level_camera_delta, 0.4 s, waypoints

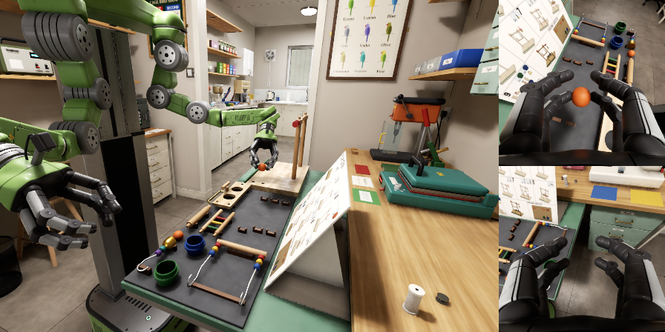R -244 217 320, 81 58 -10, -12 0 -99, 39, tips 18 -28 147, 18 27 146, -18 28 146, -18 -27 146. L 56 270 808, -13 62 -77, -99 -9 10, 22, tips 19 19 147, 18 -19 147, -18 -21 147, -18 20 147. Base. Camera 462, 1 33 94, 100 -3 0

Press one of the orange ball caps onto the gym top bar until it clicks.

R500500500500500500499t500499500i500500500m500500500r500500500 L529454589504473504501t500500500i500500499m500509498r500492498 B500500500
